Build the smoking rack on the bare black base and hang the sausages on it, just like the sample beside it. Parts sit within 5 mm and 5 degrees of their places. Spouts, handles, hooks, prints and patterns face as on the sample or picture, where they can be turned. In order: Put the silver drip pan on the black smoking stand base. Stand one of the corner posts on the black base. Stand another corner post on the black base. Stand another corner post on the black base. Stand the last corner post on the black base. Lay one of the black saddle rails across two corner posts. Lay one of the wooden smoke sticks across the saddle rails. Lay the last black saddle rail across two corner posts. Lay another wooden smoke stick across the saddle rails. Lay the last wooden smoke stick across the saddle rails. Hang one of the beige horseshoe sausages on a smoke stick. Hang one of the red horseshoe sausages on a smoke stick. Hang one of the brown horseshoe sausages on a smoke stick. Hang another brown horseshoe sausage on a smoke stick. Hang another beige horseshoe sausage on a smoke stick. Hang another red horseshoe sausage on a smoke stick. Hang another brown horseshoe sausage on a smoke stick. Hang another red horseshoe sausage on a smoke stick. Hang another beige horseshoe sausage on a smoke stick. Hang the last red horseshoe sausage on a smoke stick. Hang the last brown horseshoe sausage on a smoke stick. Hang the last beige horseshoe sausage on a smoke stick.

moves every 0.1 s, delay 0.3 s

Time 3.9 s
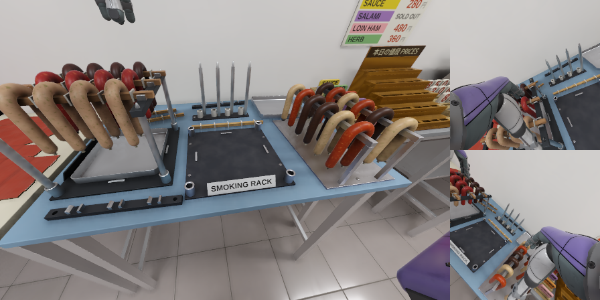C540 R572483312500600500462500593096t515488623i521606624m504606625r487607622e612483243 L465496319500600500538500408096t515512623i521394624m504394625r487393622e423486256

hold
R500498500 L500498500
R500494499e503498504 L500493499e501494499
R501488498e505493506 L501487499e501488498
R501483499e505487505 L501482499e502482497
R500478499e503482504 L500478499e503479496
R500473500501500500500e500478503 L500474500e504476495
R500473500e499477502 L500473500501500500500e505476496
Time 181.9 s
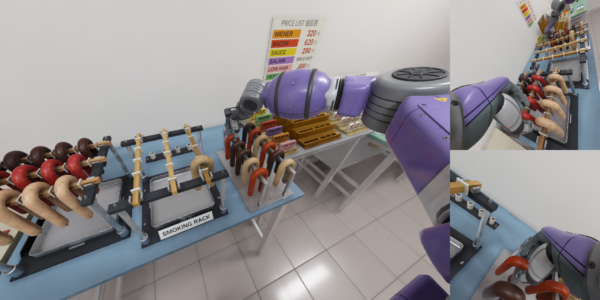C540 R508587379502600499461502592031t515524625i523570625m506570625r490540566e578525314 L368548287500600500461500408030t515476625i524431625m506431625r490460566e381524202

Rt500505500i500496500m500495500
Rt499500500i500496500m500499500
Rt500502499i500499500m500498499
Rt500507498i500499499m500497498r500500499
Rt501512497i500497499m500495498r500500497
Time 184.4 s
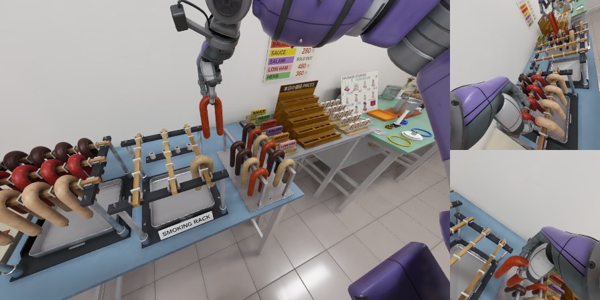C540 R488536348501600499461501592017t515531624i523564625m506563626r490543556e571499310 L368548287500600500461500408030t515476625i524431625m506431625r490460566e381524202

R469497457e468493501
R471504459499500500500e469497502
R479514467
R488519477
R496515489
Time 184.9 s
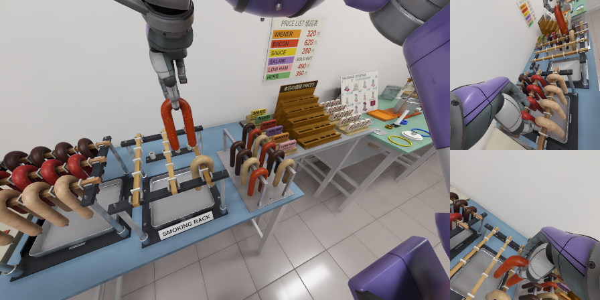C540 R472530325501600499461501592017t515531624i523564625m506563626r490543556e556490308 L368548287500600500461500408030t515476625i524431625m506431625r490460566e381524202

R499505497
hold
hold
R500505500501499501500
R500511500503498501500
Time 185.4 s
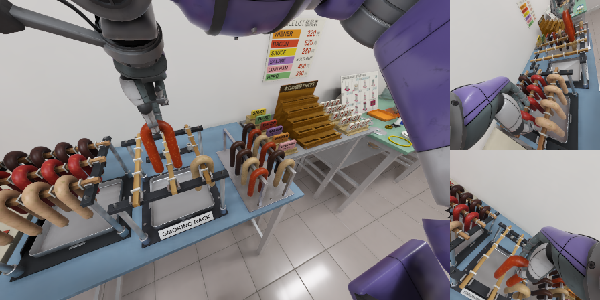C540 R466537315501600498461502592017t515531624i523564625m506563626r490543556e549491309 L368548287500600500461500408030t515476625i524431625m506431625r490460566e381524202

R500513499503498501500
R500512499503498502500
R500511499503498502500
R501509500
R501507500502499501500
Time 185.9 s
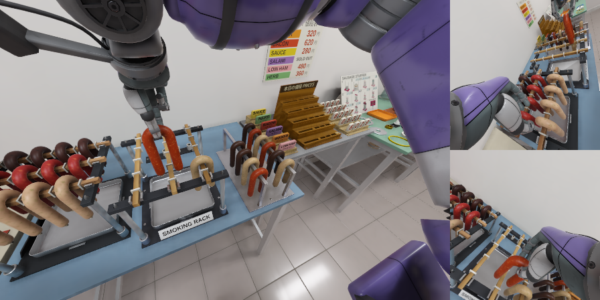C540 R465539315500600501459499591017t515531624i523564625m506563626r490543556e550492310 L368548287500600500461500408030t515476625i524431625m506431625r490460566e381524202

R500508500
R500518500
R500530499e497509505
R500537500
R500539500
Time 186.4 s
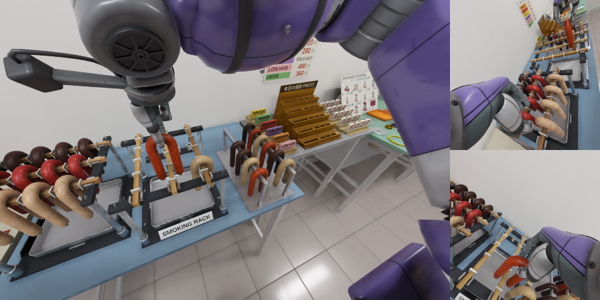C540 R466545315497600505457494590017t515531624i523564625m506563626r490543556e551495311 L368548287500600500461500408030t515476625i524431625m506431625r490460566e381524202

R500536500
R500529500
R500515500t499509497i499494498
hold
R500500499
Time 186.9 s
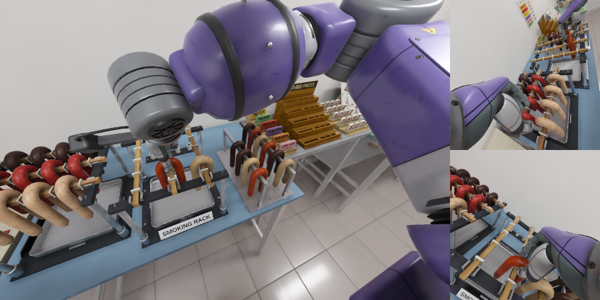C540 R466564315498600505456494590017t515531624i523564625m506563626r490543556e548503315 L368548287500600500461500408030t515476625i524431625m506431625r490460566e381524202

hold
hold
R500499500501501500500t502510498
R500498500501502500500
R500498500501503500500
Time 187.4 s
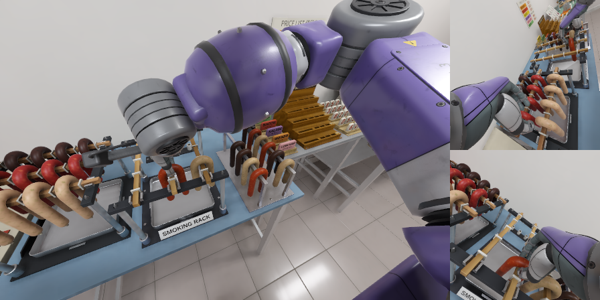C540 R465568314498600505457494590017t514531624i523563625m506563626r490543556e547505316 L368548287500600500461500408030t515476625i524431625m506431625r490460566e381524202

R499498500501503500500
R500500500501503499500
hold
R500501500500501500500
R499501500500501500500
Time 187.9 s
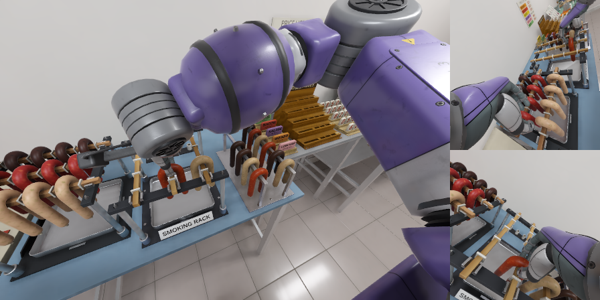C540 R465567315498600507460493591017t515531624i523563625m506563626r490543556e546505316 L368548287500600500461500408030t515476625i524431625m506431625r490460566e381524202

hold
R500500500
hold
hold
Rt500505499i500498499m500497499
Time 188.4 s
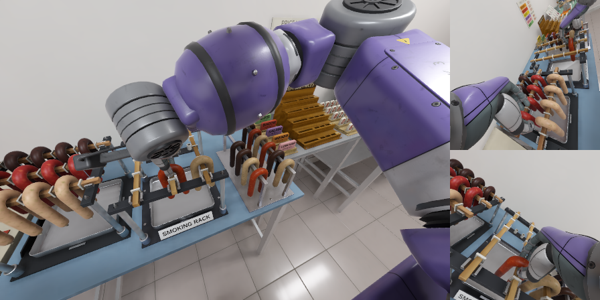C540 R465568315499600507462493592017t515531624i523563625m506563626r490543556e544505316 L368548287500600500461500408030t515476625i524431625m506431625r490460566e381524202

Rt499500500i500499500m500499500
Rt500499500i500501500m500501500
Rt500499500i500502500m500502500
Rt500498500i500503500m500503500
Rt500497500i500503500m500503500
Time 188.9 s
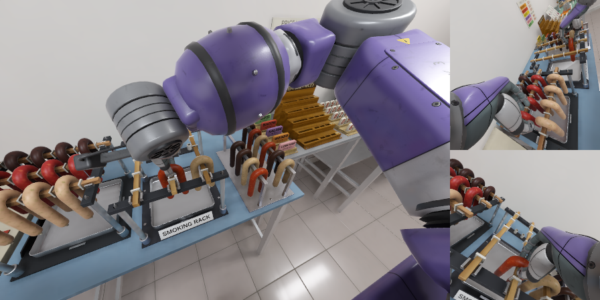C540 R465568315499600507462493592018t515530625i523564625m506563626r490543556e544505316 L368548287500600500461500408030t515476625i524431625m506431625r490460566e381524202

Rt500495499i500504500m500504499r500499504
Ri500502500r500498506
Rm500502500r500497507
Rt501498500r500499505
R500493500t501499501r500500504e502494498
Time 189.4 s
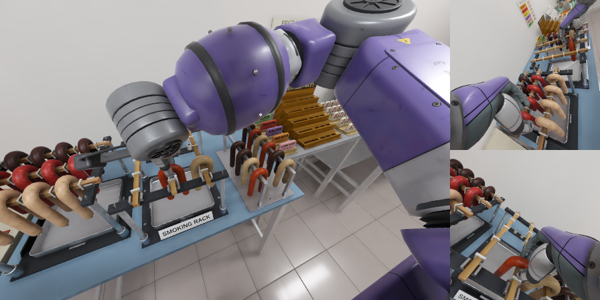C540 R465568315499600508462493592026t514527624i523568625m506567626r490542557e544505316 L368548287500600500461500408030t515476625i524431625m506431625r490460566e381524202

R501480501i500501500e505487495
R507473508e516486495
R519476521499500500500t500501500
R530485534497500500500
R536495541496501499500
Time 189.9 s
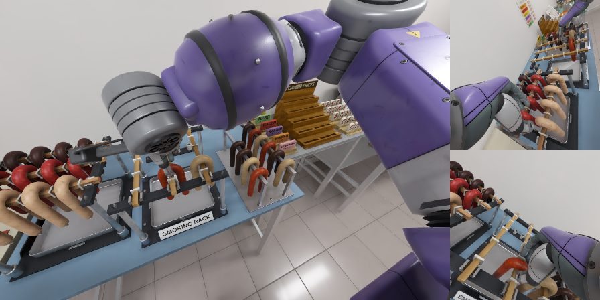C540 R466564315499600507462493592031t515523624i523569625m506569626r490540565e545502315 L368548287500600500461500408030t515476625i524431625m506431625r490460566e381524202

R537505542496501499500e542514497
R537515541497500499500e539517496
R537520539497500499500e533520496
R536522538e529519495
R536522539499501499500e526516494
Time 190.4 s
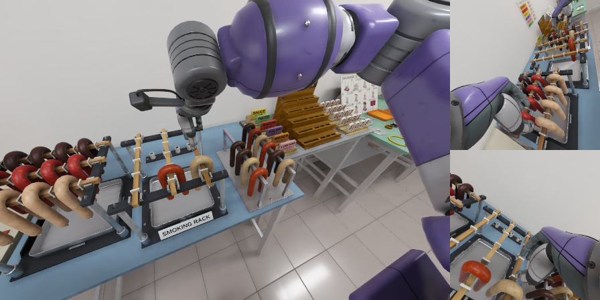C540 R480558332500600502463498593030t515524625i523570625m506569626r490540566e565504313 L368548287500600500461500408030t515476625i524431625m506431625r490460566e381524202

R537521538
R537522538499500500500
R537523537499500500500
R530520531
R520518521
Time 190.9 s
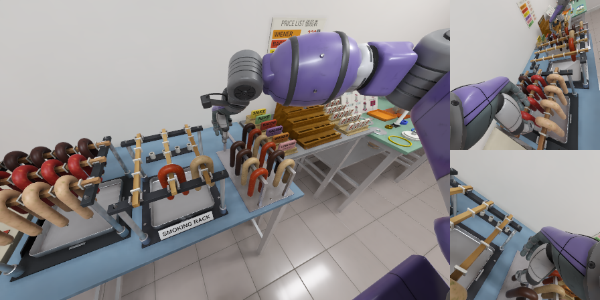C540 R500569352501600499463501593030t515524625i523570625m506569626r490540566e582514311 L368548287500600500461500408030t515476625i524431625m506431625r490460566e381524202

R510512511500500500500
R504505504
hold
hold
hold
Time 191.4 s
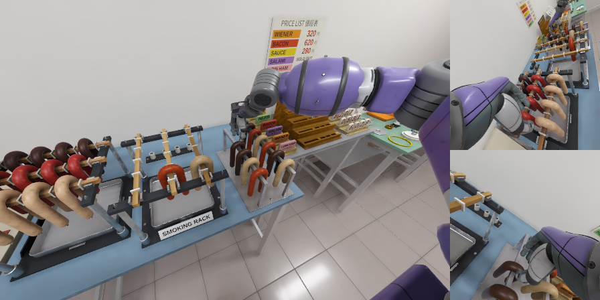C540 R513579366501600497463503593030t515524625i523570625m506569626r490540566e588521309 L368548287500600500461500408030t515476625i524431625m506431625r490460566e381524202

R499505500500499500500e499498501
R498510500500497500500
R499513500
R500514500
R500514500
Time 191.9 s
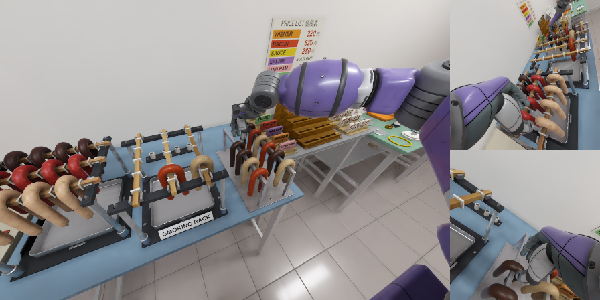C540 R513580367501600497463503593030t515524625i523570625m506569626r490540566e588521309 L368548287500600500461500408030t515476625i524431625m506431625r490460566e381524202

R500512500
hold
R500502500
hold
hold
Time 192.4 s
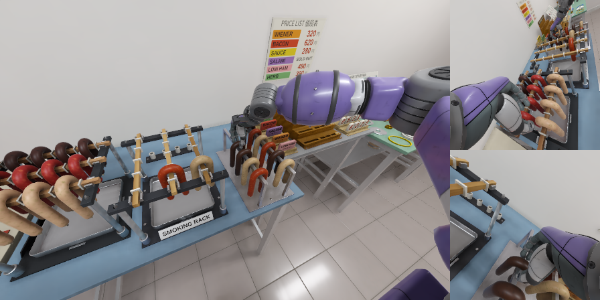C540 R513587367501600497461503592030t515524625i523570625m506569626r490540566e587523310 L368548287500600500461500408030t515476625i524431625m506431625r490460566e381524202

Rt500505500i500496500m500495500
hold
Rt500505500i500496500m500494500
Rt500505500i500496500m500494500
Ri500496501m500494500
Rt500499499i500496500m500500499
Rt500505498i500499499m500497498
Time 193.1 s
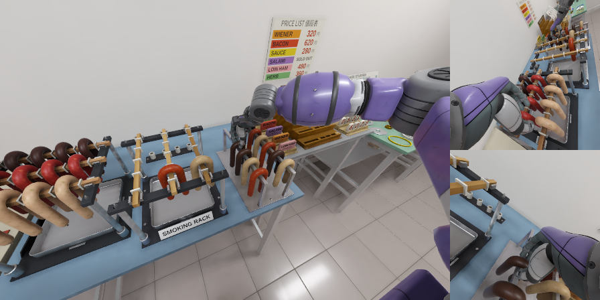C540 R513588367501600498461503592022t515529625i523566625m506565626r490540566e587524310 L368548287500600500461500408030t515476625i524431625m506431625r490460566e381524202

Rt500510498i500499499m500496498r500500499
Rt501514497i500497499m500494498r500500497
hold
R500491500t500511497i499495498m500493497r500500497
R500476500r500500497
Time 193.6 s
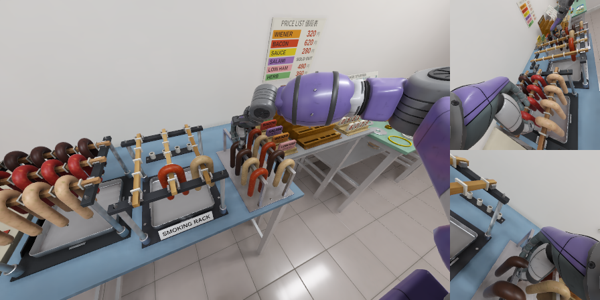C540 R513588367501600498461503592019t516530624i524564625m506563626r490540565e587524310 L368548287500600500461500408030t515476625i524431625m506431625r490460566e381524202

R500461500
R500452500r500500497e500480496
R499448500e499477496
R499449499r500501497
R494455494
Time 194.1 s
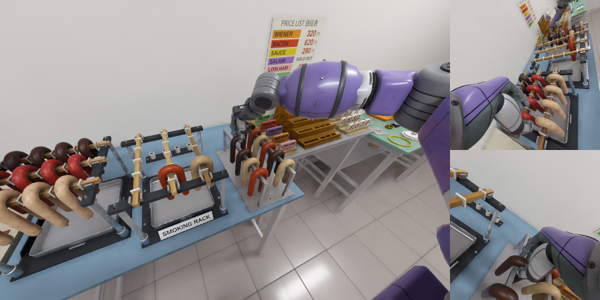C540 R513579367501600498461503592017t516531624i523564625m507563625r490541561e588521309 L368548287500600500461500408030t515476625i524431625m506431625r490460566e381524202

R484461485
R475464477r500501499
R469466472e482478502
R466470470e479476502
R464472468e476477502
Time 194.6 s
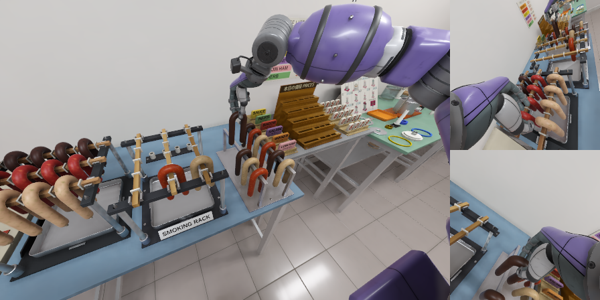C540 R510553364501600498461503592017t516531624i523564625m507563625r490542557e586511307 L368548287500600500461500408030t515476625i524431625m506431625r490460566e381524202

R463475468e473478502
R462478467e470479501
R460479466e467479500
R460483467e465480499
R460485467e463486501
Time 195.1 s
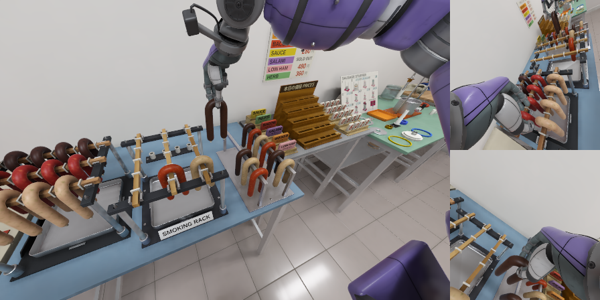C540 R494539349501600498461503592017t516531624i523564625m507563625r490542556e574499308 L368548287500600500461500408030t515476625i524431625m506431625r490460566e381524202

R460489466e461492502
R458492464
R459496465
R460501464
R460508463
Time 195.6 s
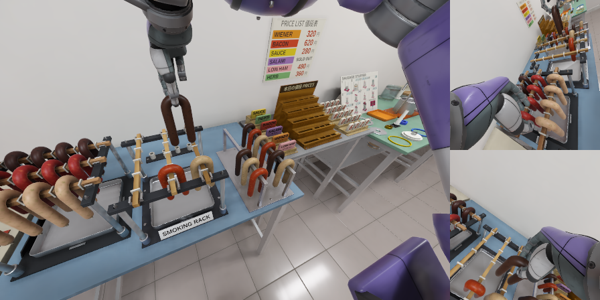C540 R470529328502600498461503592017t516531624i523564625m507563625r490542556e555490308 L368548287500600500461500408030t515476625i524431625m506431625r490460566e381524202

R466516469e464496491
R478523479
R489520489
R496510496
hold
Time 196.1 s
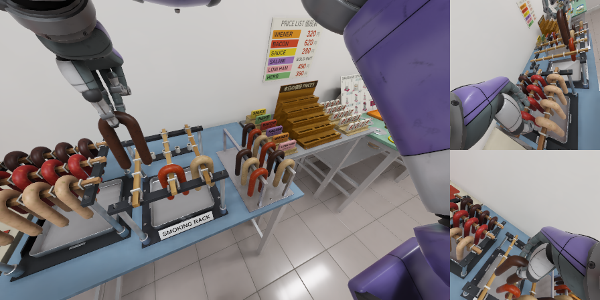C540 R451530311502600498461503592017t516531624i523564625m507563625r490542556e533486304 L368548287500600500461500408030t515476625i524431625m506431625r490460566e381524202

hold
hold
hold
hold
R501500501
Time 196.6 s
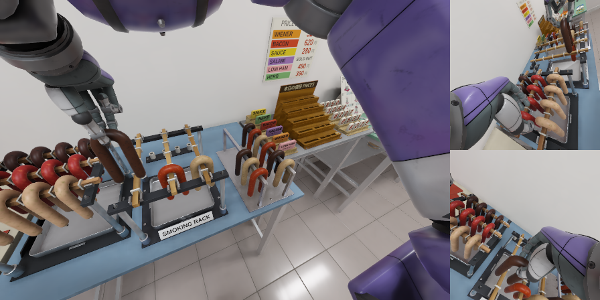C540 R447537306501600498461503592017t516531624i523564625m507563625r490542556e529488304 L368548287500600500461500408030t515476625i524431625m506431625r490460566e381524202

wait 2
R500499500
hold
R500500500
R500507499501499500500
R500514499502498500500
R500516500503498500500
